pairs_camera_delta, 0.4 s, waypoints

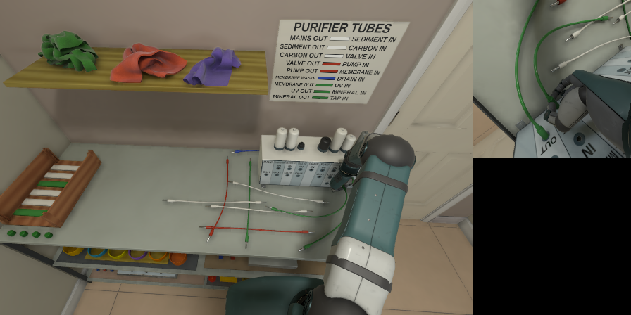R 503 139 992, 65 33 68, -74 49 46, 0, tips 16 37 105, 19 59 107, 7 45 62. Base. Head 2 48. Camera 1710, 0 -67 -74

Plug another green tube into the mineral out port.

position x=+4 y=-3 z=-1 thumb thumb_x=+4 thumb_y=+21 thumb_z=-14 index index_x=+3 index_y=-20 index_z=-14 middle middle_x=+0 middle_y=+0 middle_z=+0 | base forward=+0 left=+0 turn_left=+0.0
